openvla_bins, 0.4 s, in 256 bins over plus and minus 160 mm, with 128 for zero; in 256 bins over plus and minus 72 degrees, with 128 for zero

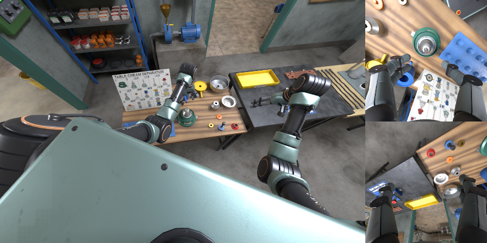R 447 -73 640, 7 20 98, -96 -25 12, 126, tips 0 -75 146, 12 74 147, -12 74 147. L 31 -138 796, 1 44 90, -79 56 -27, 63, tips 0 41 146, 12 -39 147, -12 -40 147. Base. Camera 904, 0 -45 -89

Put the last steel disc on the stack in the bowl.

128 128 128 128 128 128 255 128 128 128 128 128 128 128 128 128 122 131 129 128 128 128 128 128 128 128 128 128 128 128 128 128 128 128 128
